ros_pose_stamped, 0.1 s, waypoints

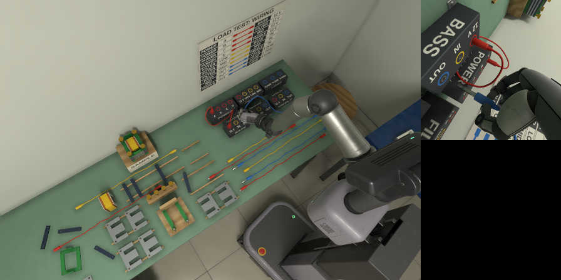R 607 -148 109, 71 -52 -47, 60 80 2, 2, tips 15 28 90, 16 47 91, 6 37 54, -8 36 48. Base. Camera 232 446 1329, 28 -28 -92, -69 -72 1
pose: {position: {x: 0.6065, y: -0.1478, z: 0.1093}, orientation: {x: 0.276, y: 0.813, z: -0.154, w: 0.489}}
gripper: {position: 0.0021}
thumb: {thumb_x: 0.0150, thumb_y: 0.0276, thumb_z: 0.0900}
index: {index_x: 0.0159, index_y: 0.0471, index_z: 0.0912}
middle: {middle_x: 0.0057, middle_y: 0.0374, middle_z: 0.0540}
ring: {ring_x: -0.0084, ring_y: 0.0356, ring_z: 0.0478}
base: {forward: 0.0000, left: 0.0000, turn_left: 0.000}

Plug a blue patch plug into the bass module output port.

pose: {position: {x: 0.6060, y: -0.1484, z: 0.0985}, orientation: {x: 0.276, y: 0.813, z: -0.155, w: 0.489}}
gripper: {position: 0.0000}
thumb: {thumb_x: 0.0150, thumb_y: 0.0313, thumb_z: 0.0884}
index: {index_x: 0.0165, index_y: 0.0432, index_z: 0.0891}
middle: {middle_x: 0.0057, middle_y: 0.0375, middle_z: 0.0540}
ring: {ring_x: -0.0084, ring_y: 0.0349, ring_z: 0.0485}
base: {forward: -0.0001, left: 0.0000, turn_left: 0.000}
